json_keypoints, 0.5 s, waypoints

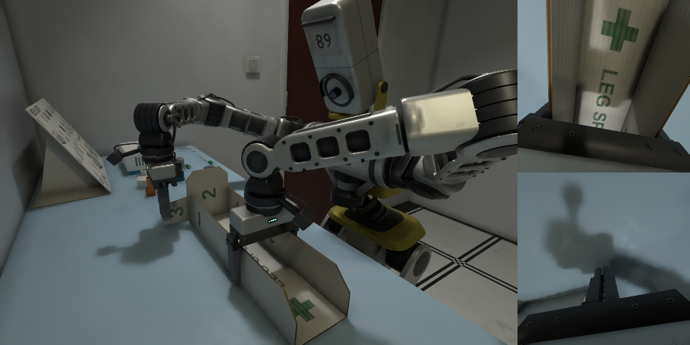R 525 -115 51, 0 2 -100, -10 -99 -2, 4. L 423 135 14, 1 -1 -100, 100 -5 1, 102. Base. Camera 664 487 344, -52 -79 -33, -83 55 0
{"right": {"points": [524.8, -117.2, 171.1, 526.4, -102.9, 51.4, 524.0, -126.8, 50.9]}, "left": {"points": [421.3, 136.3, 133.7, 483.4, 132.5, 14.4, 361.8, 138.2, 13.0]}, "base": [0.0, 0.0, 0.000]}

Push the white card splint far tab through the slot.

{"right": {"points": [525.7, -115.5, 170.6, 528.4, -94.1, 51.0, 524.0, -133.2, 50.3]}, "left": {"points": [421.2, 137.6, 118.5, 477.4, 134.0, -1.6, 364.6, 140.2, -1.4]}, "base": [-0.1, 0.0, 0.000]}
